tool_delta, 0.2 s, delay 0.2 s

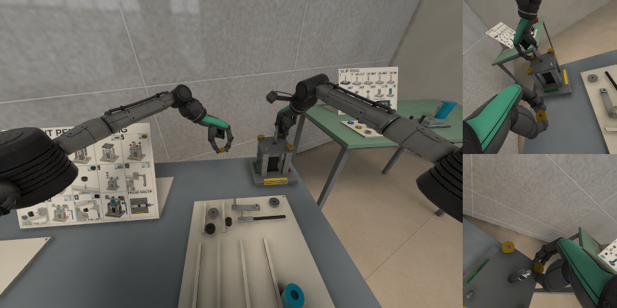R 192 290 542, 0 100 -1, -7 1 100, 14, tips 10 33 123, 25 60 125, 6 65 125, -10 41 57, -22 41 52. L -40 306 473, 9 99 -14, -89 1 -47, 17, tips 14 -29 124, 23 -59 125, 6 -62 125, -10 -43 56, -22 -42 51. Base. Head 6 21. Camera 1208, -1 57 82, 100 3 0

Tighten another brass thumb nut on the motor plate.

R495501500500501520486t513537481i495482492m499481491r499501499l500501499 L500499500500500500485t500488497i499503499m500509496r500500500l501500500
